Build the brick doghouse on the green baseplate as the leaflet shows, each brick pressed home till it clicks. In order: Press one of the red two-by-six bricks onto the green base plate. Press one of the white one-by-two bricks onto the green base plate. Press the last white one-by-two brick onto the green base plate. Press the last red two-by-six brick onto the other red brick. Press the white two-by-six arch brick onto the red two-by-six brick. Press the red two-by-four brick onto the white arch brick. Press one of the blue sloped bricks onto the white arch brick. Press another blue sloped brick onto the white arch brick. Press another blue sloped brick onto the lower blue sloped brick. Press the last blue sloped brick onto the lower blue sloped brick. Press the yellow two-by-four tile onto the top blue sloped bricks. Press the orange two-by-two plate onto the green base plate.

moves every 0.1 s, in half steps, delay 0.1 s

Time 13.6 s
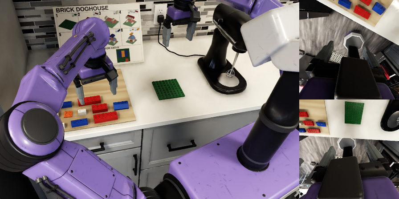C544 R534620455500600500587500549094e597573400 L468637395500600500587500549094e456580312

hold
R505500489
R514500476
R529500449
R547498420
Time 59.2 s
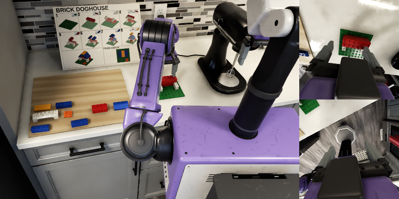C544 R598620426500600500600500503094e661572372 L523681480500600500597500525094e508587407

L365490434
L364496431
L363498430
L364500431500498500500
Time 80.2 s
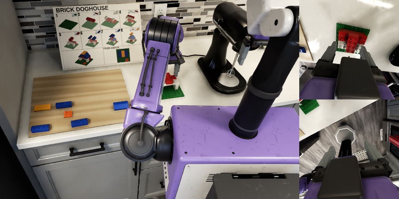C544 R598620426500600500600500503094e661571372 L529678477500600500597500525075e512583403

L381502410
L378512407
L376516406
L379518405
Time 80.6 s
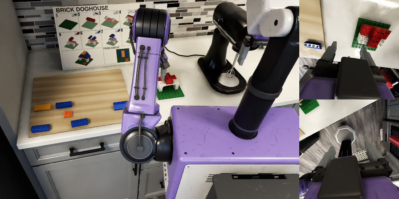C544 R598620426500600500600500503094e661571372 L511678464500600501597500525075e502574394

L379520405
L383522407
L395528417499502502500
L413534432
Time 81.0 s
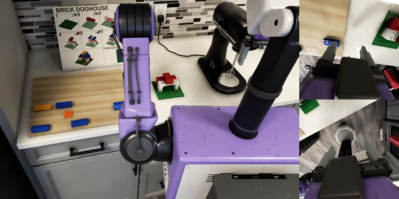C544 R598620426500600500600500503094e661571372 L492681450500600501597500525075e492569386

L438536453
L461534470
L481524484
hold
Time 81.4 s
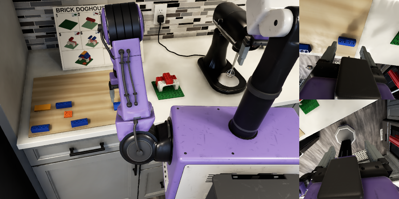C544 R598620426500600500600500503094e661571372 L482686442500600500597500524075e488569386

hold
hold
hold
L500512500
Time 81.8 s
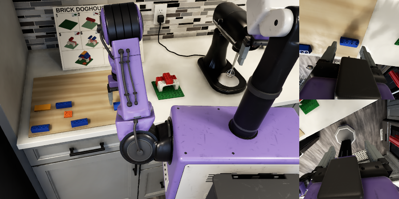C544 R598620426500600500600500503094e661571372 L482687442500600500597500524075e488570386

L500522500
L499534502
L499540502
L500536500
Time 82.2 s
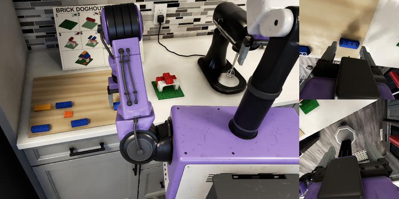C544 R598620426500600500600500503094e661571372 L482691442500600500597500524075e488572389

L500528500
L501516498
hold
hold
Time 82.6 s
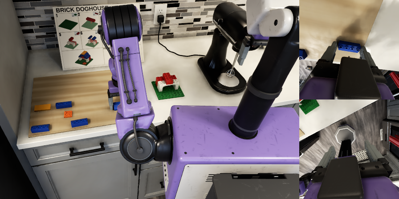C544 R598620426500600500600500503094e661571372 L482695442500600500597500524075e487573391

L500502500
hold
hold
L500500500498500499460
L500500500498500499460
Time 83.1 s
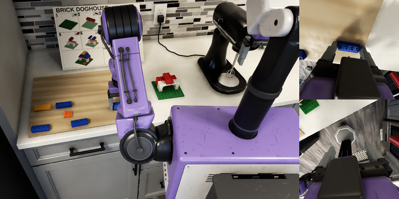C544 R598620426500600500600500503094e661571372 L482695442500600500597500524067e487573391

L500500500500500500460
L500500500500500500490
L500500500500500500490
L500500500500500500490
L500496500
L500482500
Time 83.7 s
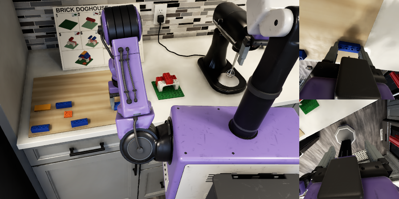C544 R598620426500600500600500503094e661571372 L482695442500600500597500524063e487573392

L502462501500498500500
L507440503500488500500
L515426510500476500500e518472458
L533428520500464500500
